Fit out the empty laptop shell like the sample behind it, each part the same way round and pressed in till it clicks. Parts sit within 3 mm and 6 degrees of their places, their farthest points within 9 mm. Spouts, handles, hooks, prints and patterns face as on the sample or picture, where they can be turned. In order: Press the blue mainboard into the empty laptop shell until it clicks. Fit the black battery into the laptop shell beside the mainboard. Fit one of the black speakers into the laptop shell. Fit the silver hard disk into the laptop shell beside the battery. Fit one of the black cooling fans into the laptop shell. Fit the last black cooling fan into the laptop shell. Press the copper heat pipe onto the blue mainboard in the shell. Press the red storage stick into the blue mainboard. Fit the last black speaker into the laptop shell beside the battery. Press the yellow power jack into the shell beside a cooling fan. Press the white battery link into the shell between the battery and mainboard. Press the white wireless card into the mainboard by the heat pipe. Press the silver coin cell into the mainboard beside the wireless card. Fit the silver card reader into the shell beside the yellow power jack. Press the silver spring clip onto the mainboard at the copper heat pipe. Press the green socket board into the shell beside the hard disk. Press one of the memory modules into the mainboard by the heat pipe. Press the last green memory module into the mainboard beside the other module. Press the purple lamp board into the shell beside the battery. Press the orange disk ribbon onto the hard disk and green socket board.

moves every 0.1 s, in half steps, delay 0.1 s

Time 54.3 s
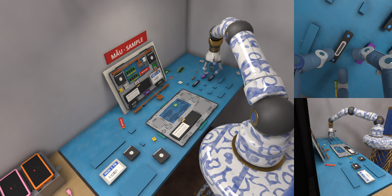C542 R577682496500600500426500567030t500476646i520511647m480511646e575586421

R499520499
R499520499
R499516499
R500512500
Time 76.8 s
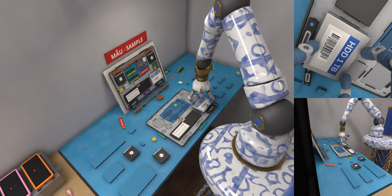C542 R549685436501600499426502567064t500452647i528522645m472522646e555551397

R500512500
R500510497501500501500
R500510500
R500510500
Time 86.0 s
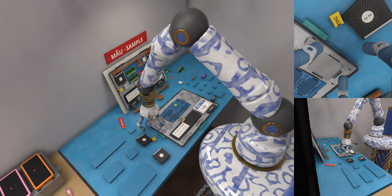C542 R483683399498600501412497547068t500458647i536521647m464521647e520553369

R488500484501464504500
R491498484501464504500
R491498484500464506500
R491500484500464506500
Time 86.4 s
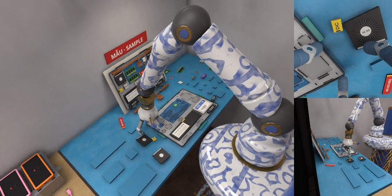C542 R481683396494600501402494521069t500458647i537521647m463521647e522552370

R491500484498464504500
R489500485498464504500
R489500485500464506500
R489500485500464506500
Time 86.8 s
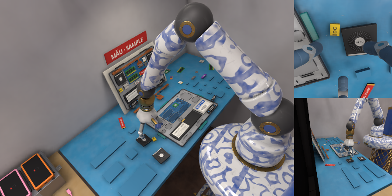C542 R478683392491600498401490494069t500458647i537521646m463521647e524552374

R492500485498466504500
R491500484497466503500
R489500485497464503500
R489500485497464506500
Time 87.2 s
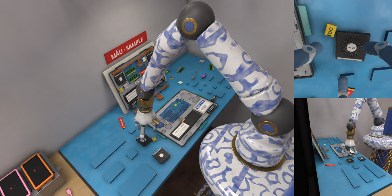C542 R476683389488599494406487468069t500458647i537521646m463521647e526552377

R489500485497464506500
R491500487497464503500
R493500490497466503500
R495500494497474503500
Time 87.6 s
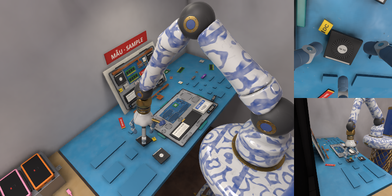C542 R474683385488599489419483443069t500458647i537521646m463521647e527554382

R497500497499484501500
R499500499499492501500
hold
hold
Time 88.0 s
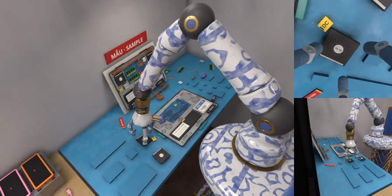C542 R473683384488598486428481433069t500458647i537521646m463521647e528555384

hold
R500508500
R500516500501502499500
R499520501
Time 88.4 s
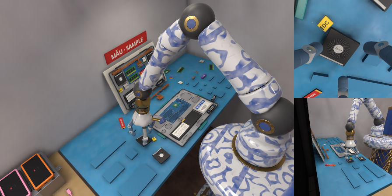C542 R473683384488598485428481433069t500458647i537521646m463521647e528556385

R499522501503500500500
R500518500
R499514499
R499508499
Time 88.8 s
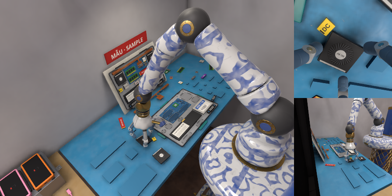C542 R473688384488598487428482433069t500458647i537521646m463521647e525558385

R500504500
R500502500
hold
Rt500503500i497499500m503498500
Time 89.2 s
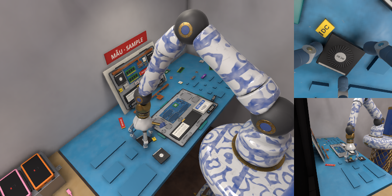C542 R472689384488598487428482433069t500458647i537521646m463521647e524559385

Rt500509500i493496500m508496500
Rt500502500i498500500m502499500
Rt500503499i495497499m505497499
Rt500506498i490494497m509494497
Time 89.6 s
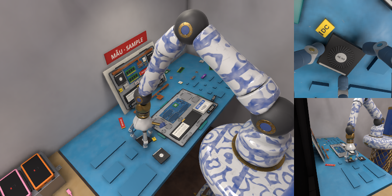C542 R472689384488598487428482433065t500460647i536521647m465520647e524559385

Rt500508498i488493497m512493497
Rm511494497
Rm511495497
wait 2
R500494500t500504499i494498499m505499499
R500488500
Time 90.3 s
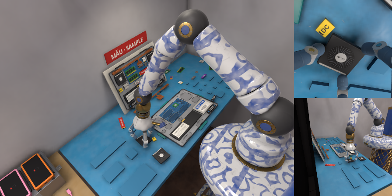C542 R472689384488598487428482433060t500461646i534519646m468517646e524559385

R500482500i493497499
R501476501t500504500i493497499m507497499
R507474507501500499500t500505499i492496498m508496498
R515476519504498496500t500505499i491496498m510495498
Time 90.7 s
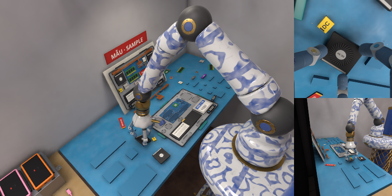C542 R473685385488598487428482433054t500467645i532517646m468517646e526557384

R528482534506496492500t500504499i489496497m511496497
R535490544508494490500
R524496532
hold
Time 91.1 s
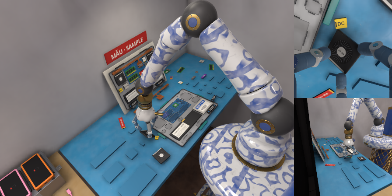C542 R479682392493599492429489430050t500471644i532515646m468514646e529554384

hold
R500500500
hold
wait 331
R497502497
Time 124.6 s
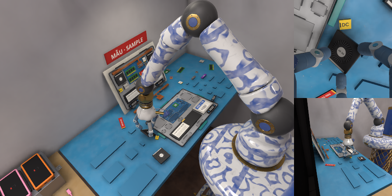C542 R479682393494599492429490430050t500471644i532515646m468514646e530554384

R496504496501500499500
R493510493504500496500
R491514490504500496500
R488516490506500495500
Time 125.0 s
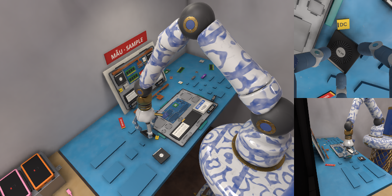C542 R478683391495600493429492430050t500471644i532514646m468514646e527555383

R489518491507500496500
R493520493507500496500
R495518494504500496500
R496512496503500497500
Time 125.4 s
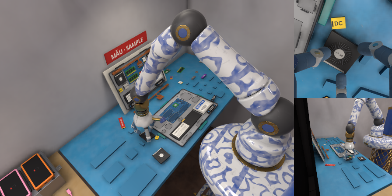C542 R476688390499600498429498430050t500471644i532514646m468514646e522557379

R497508497503500497500i490498498m510498498
R500504500t500497501i493500499m507500499
Rt500491502i500504500m500504500
Rt500487502i504506501m495507501
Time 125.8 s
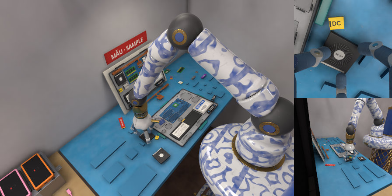C542 R476689389500600499429500429051t500470645i532515646m469515646e519559377

Ri505506500
Rm495504500
Ri502502500
Rt500499500
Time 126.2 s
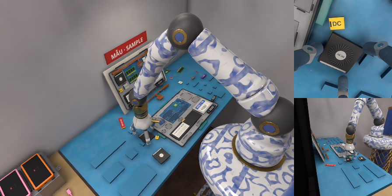C542 R476689389500600499429500429068t500458646i537521646m463521646e519559377

hold
R500496500
R500494500
hold
hold
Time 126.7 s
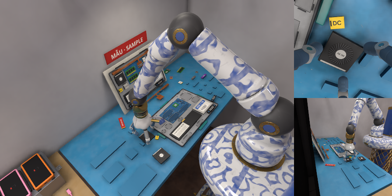C542 R476688389500600499429500429069t500458646i537521646m463522646e519558377

hold
R500502500
R500504500
R500506500500498500500
R499506499
hold
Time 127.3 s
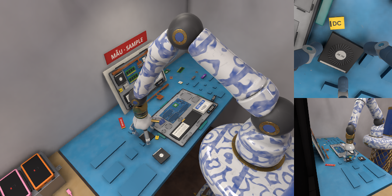C542 R476689389500600499430500429069t500458646i537521646m463522646e519559377

R500502500
R501502501
R500502500
R500502500t500503500i498499500m502499500
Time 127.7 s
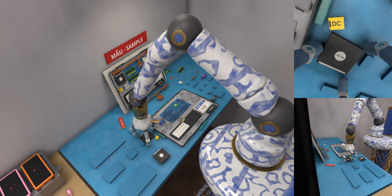C542 R475690389500600499430500429069t500458646i537521646m463522646e519559377

Rt500508500i493496500m507496500
Rt500511500i490494500m510494500
Rt500503499i496497499m504497499
Rt500503498i494496498m506497498
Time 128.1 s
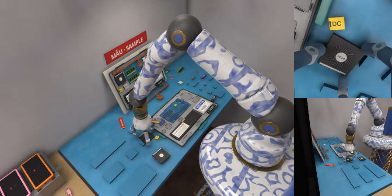C542 R475690389500600499430500429060t500463647i533519647m467519647e518560377

Ri494497498
Rt500506499i492496498m508496498
Rt500506499i491496498
Rt500506499i490495498m510495498
